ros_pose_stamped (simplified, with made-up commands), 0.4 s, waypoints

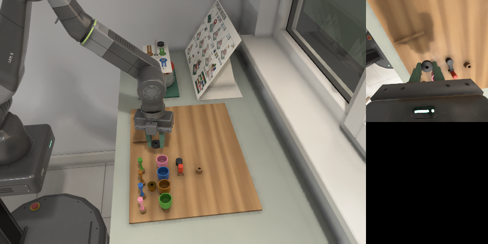R 545 -68 78, 1 0 -100, 97 -26 1, 28. Base. Camera 542 -761 773, 10 74 -66, 99 -12 0
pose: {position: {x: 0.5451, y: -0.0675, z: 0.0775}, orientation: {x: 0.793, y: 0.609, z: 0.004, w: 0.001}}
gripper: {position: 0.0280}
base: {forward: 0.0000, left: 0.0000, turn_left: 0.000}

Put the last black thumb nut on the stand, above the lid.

pose: {position: {x: 0.5658, y: 0.0742, z: 0.1444}, orientation: {x: 0.732, y: 0.681, z: -0.001, w: -0.002}}
gripper: {position: 0.0184}
base: {forward: -0.0001, left: 0.0000, turn_left: 0.000}
